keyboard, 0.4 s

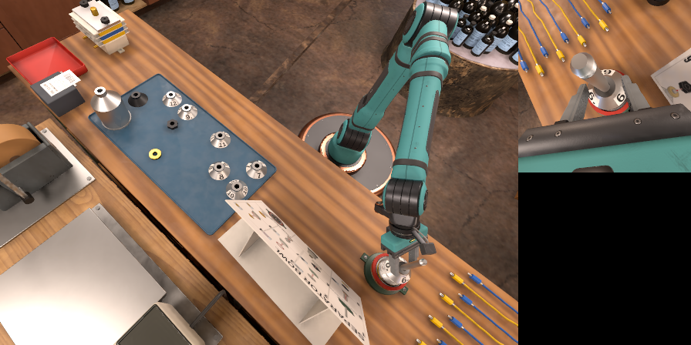R 457 749 122, 28 77 -58, -90 1 -43, 54. Base. Camera 874, 7 88 46, 100 -8 0

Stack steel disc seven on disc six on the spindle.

> a53 r1 w66
